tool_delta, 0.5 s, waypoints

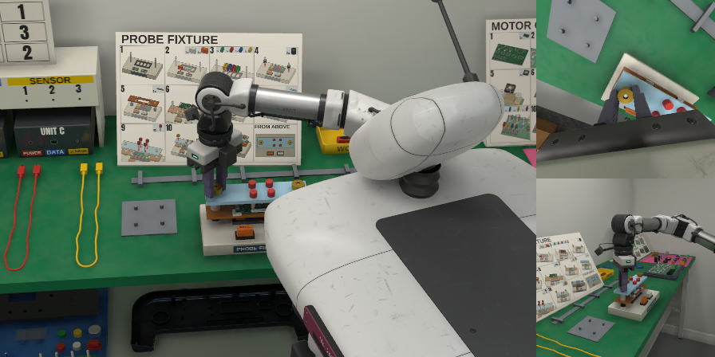R -74 1096 1443, 0 100 0, 65 0 76, 24. Camera 1205, 2 60 80, 100 -3 0

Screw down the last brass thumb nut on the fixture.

R500499500500500509494
